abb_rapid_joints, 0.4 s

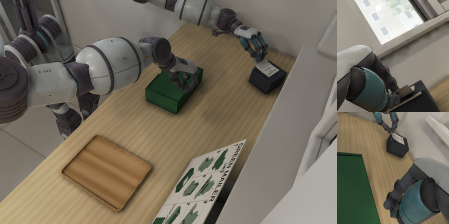R joints 77 39 -95 105 47 -46 39, 638 -3 151, 0 1 -100, 75 66 1, 0, tips 18 57 148, 32 61 154, 5 66 155. L joints 37 28 -13 53 126 -36 -99, 875 363 103, 66 -37 -66, -58 32 -75, 0, tips 22 -51 153, 30 -68 154, 6 -67 154. Torso joints 565. Base. Camera 868 -728 928, -23 59 -78, 92 39 2
T_ROB_R: MoveAbsJ [77.4,38.8,-94.6,104.7,47.4,-45.9,38.7], vmax, fine, tool0;
T_ROB_R: g_MoveTo 0.0;
T_ROB_R: Set_thumb [17.5,57.3,148.0];
T_ROB_R: Set_index [32.3,60.9,154.1];
T_ROB_R: Set_middle [4.5,65.7,155.3];
T_ROB_L: MoveAbsJ [37.0,28.0,-13.4,53.0,126.3,-36.0,-99.2], vmax, fine, tool0;
T_ROB_L: g_MoveTo 0.0;
T_ROB_L: Set_thumb [22.0,-51.2,152.6];
T_ROB_L: Set_index [29.8,-67.8,154.2];
T_ROB_L: Set_middle [5.9,-67.0,154.3];
Set_torso [565.4];
Set_base [0.0,0.0,0.0];

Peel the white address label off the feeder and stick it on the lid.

T_ROB_R: MoveAbsJ [77.3,38.8,-94.6,104.6,47.4,-45.9,38.7], vmax, fine, tool0;
T_ROB_R: Set_thumb [19.8,62.0,145.7];
T_ROB_R: Set_index [32.3,55.8,151.6];
T_ROB_R: Set_middle [5.7,61.7,152.4];
T_ROB_L: MoveAbsJ [34.8,34.2,-17.1,64.5,124.2,-30.3,-88.1], vmax, fine, tool0;
T_ROB_L: Set_thumb [22.0,-57.2,150.6];
T_ROB_L: Set_index [29.8,-61.9,152.2];
T_ROB_L: Set_middle [5.6,-63.1,153.3];
Set_base [0.1,0.0,0.0];
